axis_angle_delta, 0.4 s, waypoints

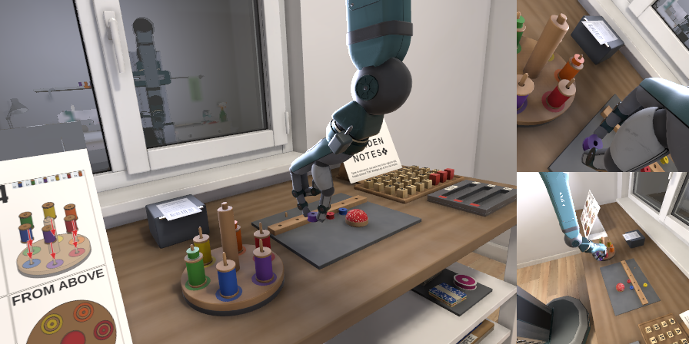R 508 130 108, 0 0 -100, 97 25 0, 7, tips 15 31 125, 15 61 126, 7 44 65. Base. Camera 97 427 323, 87 -42 -26, -45 -89 -9

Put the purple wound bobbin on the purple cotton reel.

position: -0.9 9.2 2.5; rotation: 0.00 0.02 1.00 10.2; gripper: 0.0; thumb: 0.0 0.7 -0.2; index: 0.1 -0.8 -0.2; middle: 0.0 0.0 0.0
base: 0.0 0.0 0.0
